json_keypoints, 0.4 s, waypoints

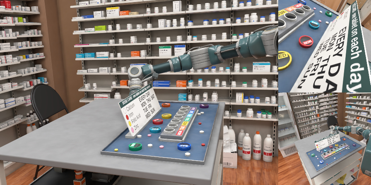R 585 -329 0, -22 9 -97, 42 91 0, 7, tips 18 31 107, 18 62 108, 7 43 74, -10 40 66, -21 39 60. Base. Camera 700 883 379, -9 -97 -21, -99 10 -5
{"arm": {"points": [610.8, -339.9, 116.7, 579.1, -340.8, 0.2, 590.2, -316.5, 0.1], "thumb": [17.7, 30.8, 106.9], "index": [17.8, 61.8, 108.2], "middle": [6.6, 43.1, 73.9], "ring": [-10.1, 40.2, 66.2], "little": [-21.1, 38.7, 59.8]}, "base": [0.0, 0.0, 0.000]}

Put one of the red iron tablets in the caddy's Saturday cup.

{"arm": {"points": [610.7, -339.1, 114.8, 580.0, -336.9, -1.7, 588.6, -318.1, -1.7], "thumb": [17.7, 34.2, 106.8], "index": [19.4, 53.0, 108.3], "middle": [6.6, 43.3, 73.5], "ring": [-10.1, 40.3, 66.1], "little": [-20.8, 38.6, 59.8]}}
